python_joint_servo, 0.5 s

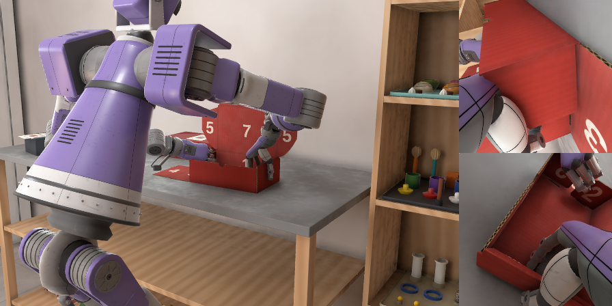R joints 96 30 -84 78 89 -70 -48, 523 -91 32, 1 -30 -95, -4 95 -30, 30, tips 15 21 124, 24 65 125, 6 67 125, -10 41 61. L joints 38 47 -42 113 4 -20 -34, 540 142 53, 92 13 -37, -14 99 0, 0, tips 18 -38 107, 19 -51 109, 7 -45 62, -11 -43 56. Torso joints 440. Base. Camera -741 -844 433, 80 56 -21, 58 -82 1
right.servo_j([1.673, 0.525, -1.471, 1.365, 1.555, -1.214, -0.832])
right.gripper.move(0.030)
right.move_thumb(0.015, 0.021, 0.124)
right.move_index(0.024, 0.065, 0.125)
right.move_middle(0.006, 0.067, 0.125)
right.move_ring(-0.010, 0.041, 0.061)
left.servo_j([0.668, 0.826, -0.733, 1.967, 0.063, -0.357, -0.598])
left.gripper.move(0.000)
left.move_thumb(0.018, -0.038, 0.107)
left.move_index(0.019, -0.051, 0.109)
left.move_middle(0.007, -0.045, 0.062)
left.move_ring(-0.011, -0.043, 0.056)
torso.move(0.440)
base.move(0.000, 0.000, 0.000)

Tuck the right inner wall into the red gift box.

right.servo_j([1.662, 0.538, -1.462, 1.367, 1.560, -1.201, -0.849])
right.gripper.move(0.006)
right.move_thumb(0.018, 0.056, 0.113)
right.move_index(0.021, 0.047, 0.118)
right.move_middle(0.005, 0.051, 0.118)
right.move_ring(-0.010, 0.041, 0.060)
left.servo_j([0.620, 0.795, -0.698, 1.941, 0.000, -0.314, -0.604])
left.move_thumb(0.022, -0.061, 0.090)
left.move_index(0.025, -0.028, 0.088)
left.move_middle(0.007, -0.045, 0.063)
